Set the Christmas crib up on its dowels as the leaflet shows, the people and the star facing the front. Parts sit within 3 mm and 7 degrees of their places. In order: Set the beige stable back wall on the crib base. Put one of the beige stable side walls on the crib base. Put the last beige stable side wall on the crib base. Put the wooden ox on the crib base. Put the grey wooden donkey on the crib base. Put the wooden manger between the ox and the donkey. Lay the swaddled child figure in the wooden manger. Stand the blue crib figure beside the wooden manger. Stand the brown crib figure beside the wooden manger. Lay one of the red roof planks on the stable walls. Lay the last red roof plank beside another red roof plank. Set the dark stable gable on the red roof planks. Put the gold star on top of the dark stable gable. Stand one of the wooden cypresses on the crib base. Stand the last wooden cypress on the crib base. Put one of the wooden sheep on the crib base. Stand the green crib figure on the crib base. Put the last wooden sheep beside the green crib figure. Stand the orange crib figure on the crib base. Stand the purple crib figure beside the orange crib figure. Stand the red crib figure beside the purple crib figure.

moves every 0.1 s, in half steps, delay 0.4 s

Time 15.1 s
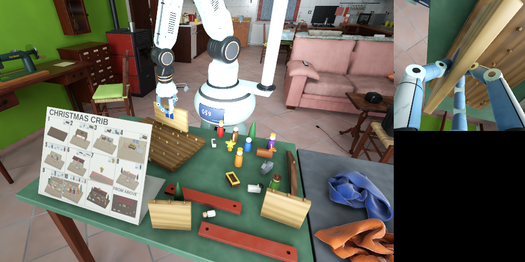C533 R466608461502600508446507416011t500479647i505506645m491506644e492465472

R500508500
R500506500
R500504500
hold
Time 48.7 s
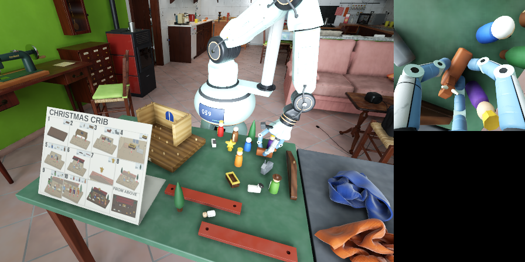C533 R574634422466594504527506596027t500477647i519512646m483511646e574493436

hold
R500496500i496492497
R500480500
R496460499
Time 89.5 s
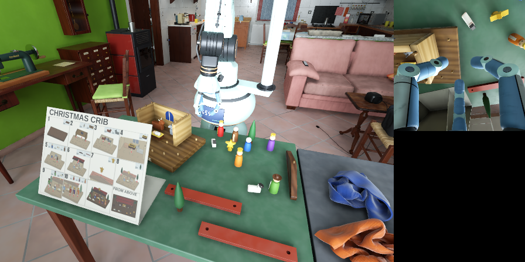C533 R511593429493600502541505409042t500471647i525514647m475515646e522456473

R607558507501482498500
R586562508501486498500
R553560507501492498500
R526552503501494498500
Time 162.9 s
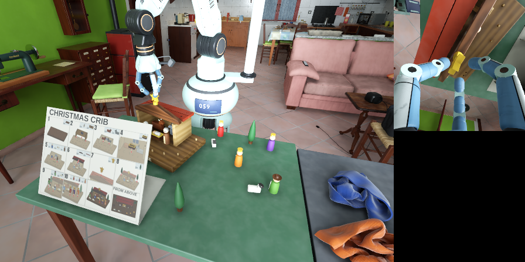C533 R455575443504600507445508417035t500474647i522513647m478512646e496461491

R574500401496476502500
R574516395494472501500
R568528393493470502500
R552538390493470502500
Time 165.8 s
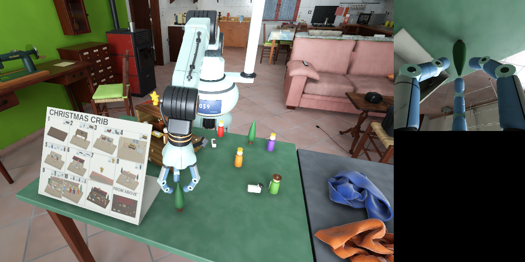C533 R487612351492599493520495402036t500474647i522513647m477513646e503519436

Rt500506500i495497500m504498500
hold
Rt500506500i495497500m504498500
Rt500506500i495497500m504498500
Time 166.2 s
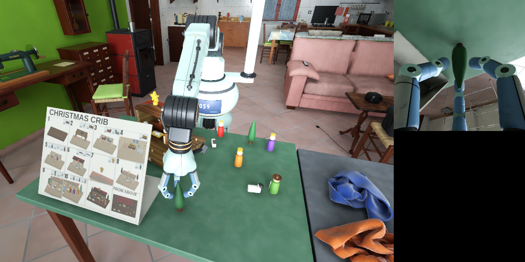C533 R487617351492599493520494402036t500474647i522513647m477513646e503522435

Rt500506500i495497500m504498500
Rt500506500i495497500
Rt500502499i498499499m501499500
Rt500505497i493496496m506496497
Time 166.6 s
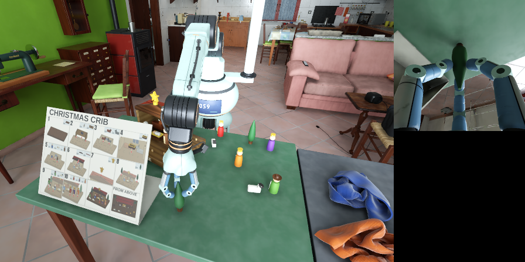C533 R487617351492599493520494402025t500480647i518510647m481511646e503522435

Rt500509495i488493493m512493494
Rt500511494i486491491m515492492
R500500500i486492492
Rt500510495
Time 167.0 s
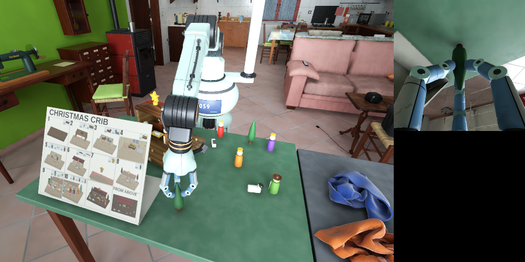C533 R487617351492599493520494402020t500484647i515509648m483510647e503522435

hold
hold
R500480500
R500460503
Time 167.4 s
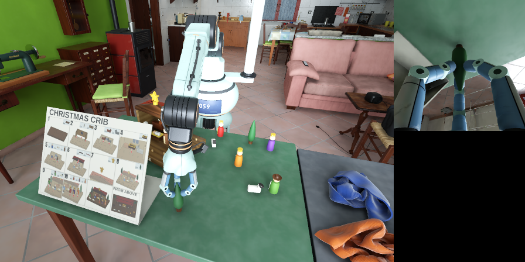C533 R487617351492599493520494402017t500485646i514508646m484509646e503522435

R502446520500502500500
R506440541500504500500
R512438568500506500500
R517444593502510501500
R521454609502512501500
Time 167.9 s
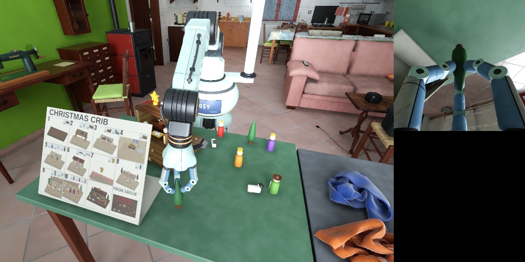C533 R487612352492599493520494402017t500485646i514508646m484509646e503519436

R523462618500512500500
R526470624500512500500
R529478623500514500500
R528488622500514500500
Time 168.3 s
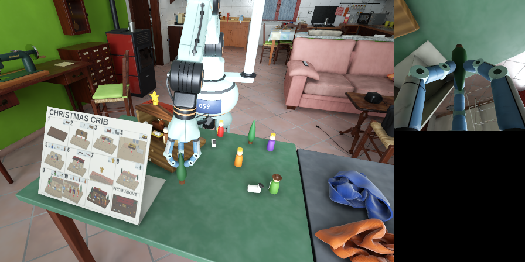C533 R490599368491599493515494401017t500485646i514508646m484509646e505498445

R523494621502512501500
R520500626502512501500
R517506626500512500500
R513512618500510500500
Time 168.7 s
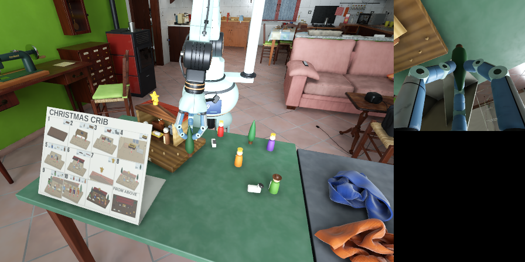C533 R495594394490599492505492400017t500485646i514508646m484509646e509476462

R511520608500508500500
R508530583
R507538559
R502542532503500500500
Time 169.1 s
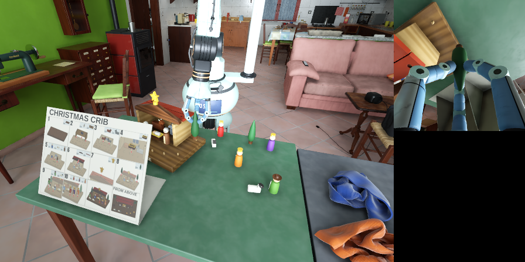C533 R499594421489599492496491400017t500485646i514508646m484509646e511465478

R501538511
R502524501
hold
hold
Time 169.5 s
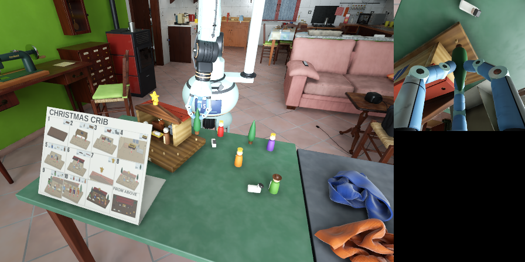C533 R501601437489599492494491401017t500485646i514508646m484509646e512462483

hold
R496500499
R493502499501500498500
R493504499
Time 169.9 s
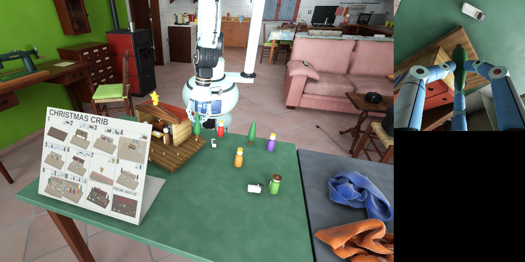C533 R501605438489599492494492401017t500485646i514508646m484509646e512464479

R493504499501500498500
R497506500t500509496i486494493m515493492
R500508500
R500508500
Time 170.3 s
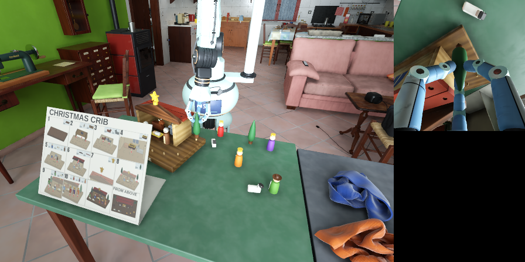C533 R500606438489599493494492400017t500485646i514508646m484509646e511464479

R500508500
R500508500
R500510500
R500512500
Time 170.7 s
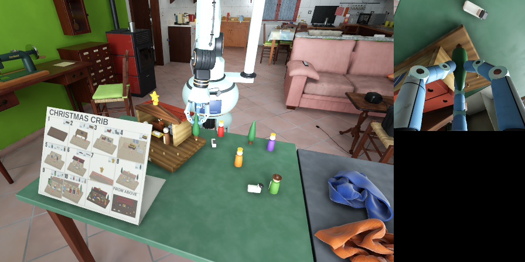C533 R499607438490599493494493400018t500485646i514508646m484509646e510466477

R500514503
R500514503
R500512500
hold
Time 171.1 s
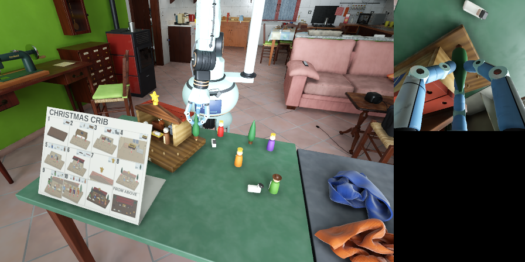C533 R499608438490599493494492400017t500485646i514509646m484509646e510466476

hold
R498506499i487493494m516494493
R499500502
R500496500
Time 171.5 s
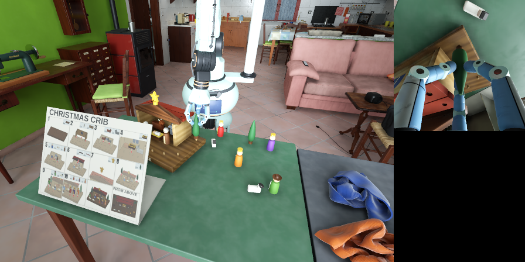C533 R499608438490599493494492400018t500485646i514509646m483510646e510466476

R500494500
R498494499i486493493m517493492
hold
hold
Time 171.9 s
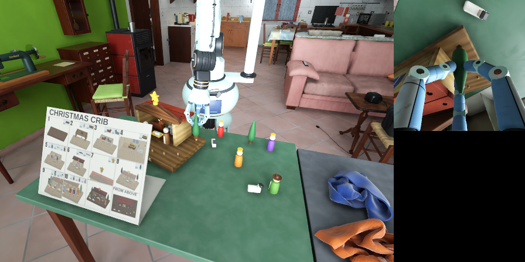C533 R499608438490599493494493400018t500485646i514509646m483510646e510466476

hold
R502502504499502492500i485495492m515493492
R502502504497502488500
R499502502496500492500
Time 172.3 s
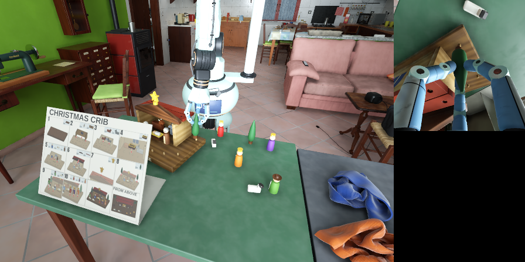C533 R499607438490599493494493400018t500485646i515508647m484510646e510466477

R497502500498500496500
R500506500
R500508500
R500508500
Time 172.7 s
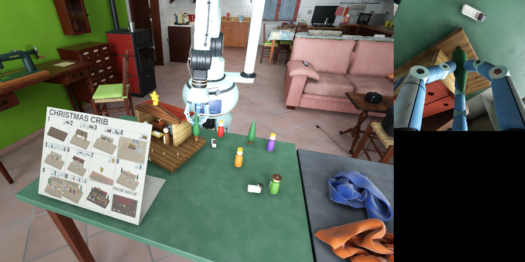C533 R499608438495600492493492401018t500485646i515508646m484510646e509466477

R500508500
R500508500t499508497i484495493m515492492
R500508500
hold
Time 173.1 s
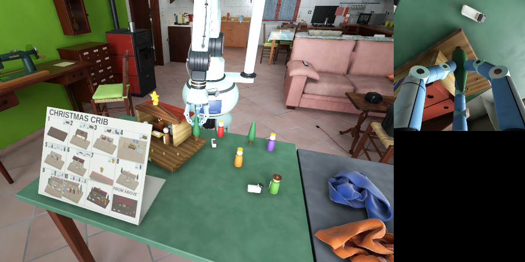C533 R499609438496600492493491401018t500485646i515508646m484510646e508466476

R500502500
hold
hold
Rt500504498i492498496m508496496
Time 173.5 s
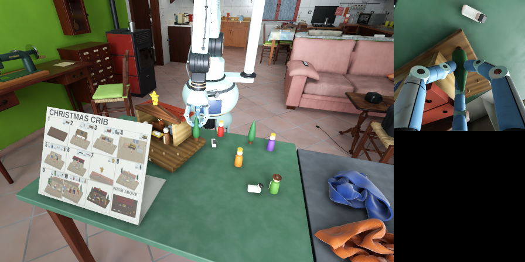C533 R499611438496600492493491401018t500485646i515509647m484510646e508467475

Rt500499500i499500500m501500500
Rt500498500i502501500m498501500
Rt500496500i503502500m497502500
Rt500491500i506504500m494503500
Ri506504499m492503500
Ri504502500m492503500
Rm492502501
Rm493502501
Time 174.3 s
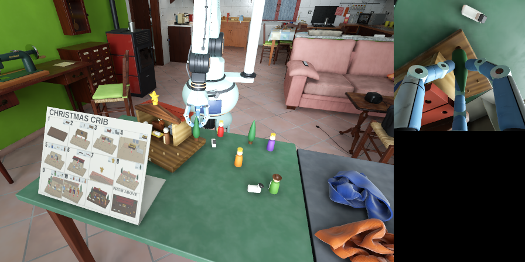C533 R499611438496600492493491401024t500482646i517510647m482512646e508467474

Rm493501501
Ri499500500
Rm494499501
hold
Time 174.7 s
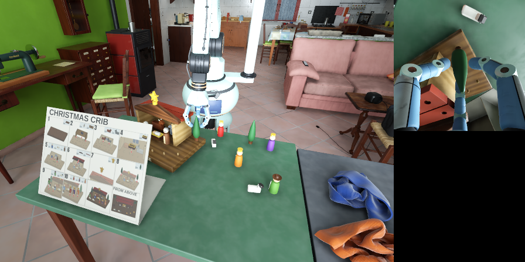C533 R500611438496600492493491401036t500475647i522513647m477515646e508467474

R499490502t500499500i501500500m500497501
R497470500i501500500m501496500
R500446500m502496500
R504424498m501497500
R518420497m502499500
R535428492m501500500
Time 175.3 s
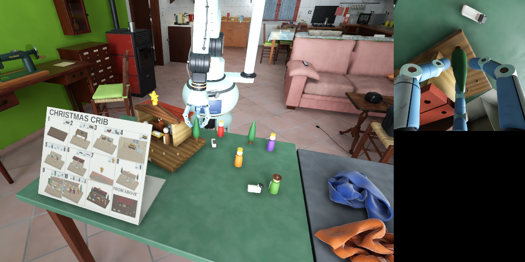C533 R500610438496600492493491401038t500475647i522513647m474516647e508467475

R558444485m501501500
R583460482
R603480483506486499500
R616500490512464497500
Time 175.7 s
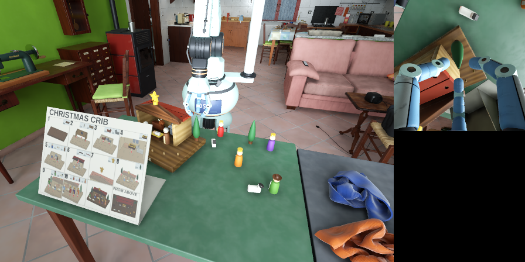C533 R501595438496600491493491401036t500474647i522513647m476512647e511459489

R620516501519446492500
R618526513526432487500
R615532523527426483500
R612534526523430480500
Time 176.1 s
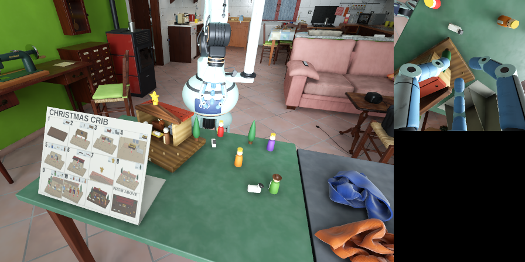C533 R518586435496600493496493400036t500474647i522513647m477513647e517457495

R601536524518444484500
R583540521512464489500
R557544515506482492500
R529546508
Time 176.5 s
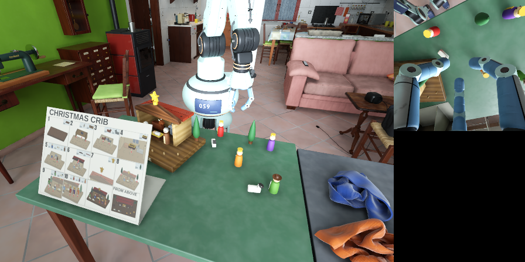C533 R543591438502600509541507409036t500474647i522513647m477513647e525461485

R510536503500498497500
R502518501
hold
hold
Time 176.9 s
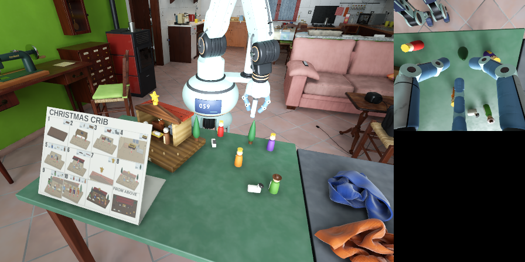C533 R561599442506598520566511426036t500474647i523513647m477513647e534468476

hold
R501518498
R501538498
R500548500
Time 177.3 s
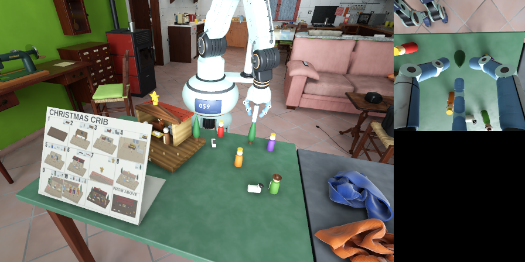C533 R563603443506598520567510426036t500474647i523513647m477513647e536470473

R500548500
R500542500
R500530500
R500516500
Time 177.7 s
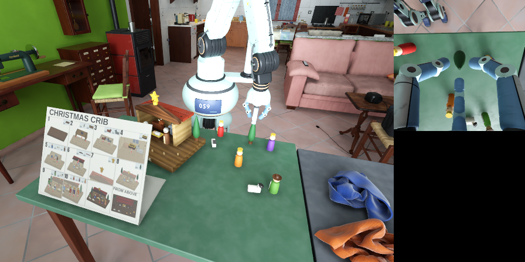C533 R563607443507598520567510426036t500474647i523513647m477513647e537472471

hold
hold
Rt500505500i495497500m505497500
hold
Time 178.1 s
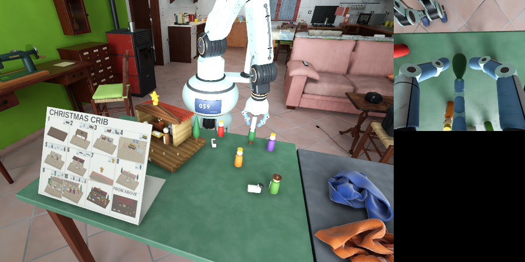C533 R563616443507598520567510426036t500474647i523513647m477513647e540477465

Rt500505500i495497500m505497500
Rt500505500i495497500m505497500
Rt500505500i495497500m505497500
Rt500505500i495497500m505497500
Rt500501500i498499499m502499499
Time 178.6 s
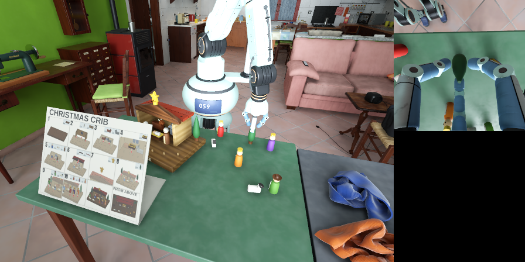C533 R563617443507598519567510426029t500478647i519511647m480511647e540478465

R500502500t500504498i493496496m507496496
Rt500509495i488493493m512493493
Rt500511495i485492492m514492492
Ri486492492
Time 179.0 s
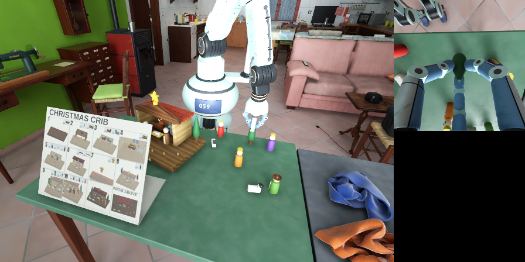C533 R563617443507598519567510426020t500482647i515509648m485509648e540478465

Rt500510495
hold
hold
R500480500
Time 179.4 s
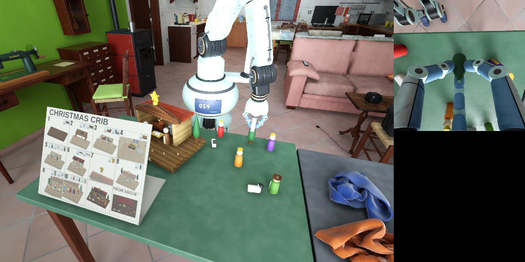C533 R563617443507598519567510426017t500483646i514508647m486508646e540478465

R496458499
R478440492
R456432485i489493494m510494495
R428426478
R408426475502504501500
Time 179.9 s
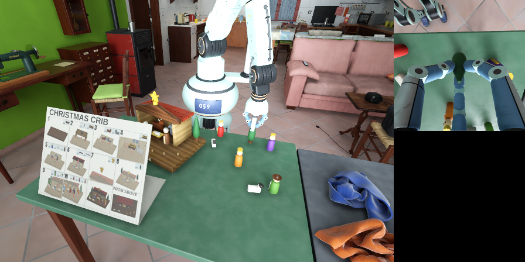C533 R563614443507598519567510426014t500484646i512507646m488507645e538475467

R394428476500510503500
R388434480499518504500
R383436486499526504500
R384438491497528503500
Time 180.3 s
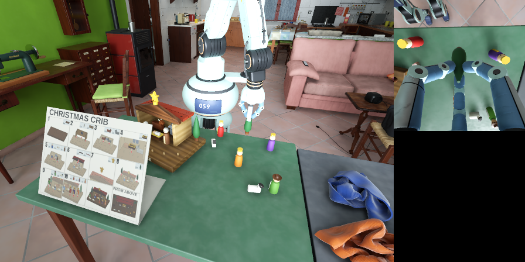C533 R554601440507598519567510426014t500484646i512507646m488507645e531469474

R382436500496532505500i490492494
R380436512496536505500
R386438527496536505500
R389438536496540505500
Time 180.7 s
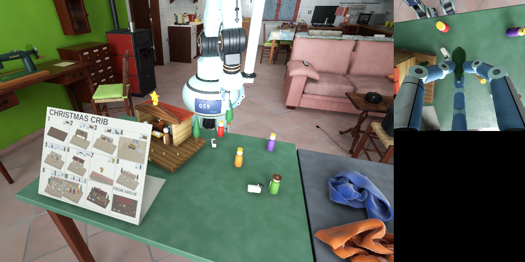C533 R530586435508598518557510418014t500484646i512507646m488507645e519462484

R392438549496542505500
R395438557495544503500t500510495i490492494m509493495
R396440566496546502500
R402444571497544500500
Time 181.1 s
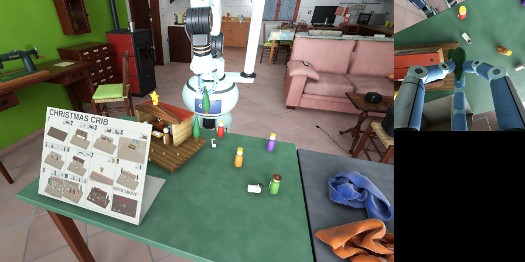C533 R505573438510599512535508406014t500484646i513507646m488507645e512457497

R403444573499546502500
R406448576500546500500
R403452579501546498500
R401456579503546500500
